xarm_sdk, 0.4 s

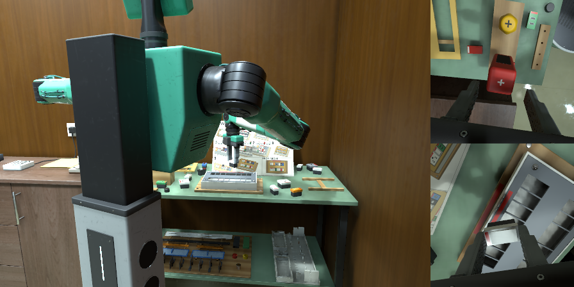R 621 24 111, -1 0 -100, -51 -86 1, 44. L 440 414 256, -1 0 -100, -96 -27 0, 62. Base. Camera -608 -531 459, 87 46 -20, 46 -89 -2
right.set_servo_cartesian([620.9, 24.0, 111.3, 179.7, 0.2, -30.6])
right.set_gripper_position(339)
left.set_servo_cartesian([439.8, 413.6, 256.4, 179.8, 0.2, -74.3])
left.set_gripper_position(478)
base.move(0.0, 0.0, 0.0)

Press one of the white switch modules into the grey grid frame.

right.set_servo_cartesian([582.6, 87.7, 111.1, 179.6, 0.0, -61.1])
right.set_gripper_position(219)
left.set_servo_cartesian([439.8, 413.3, 256.5, 179.8, 0.2, -74.3])
base.move(-0.1, 0.1, 0.0)
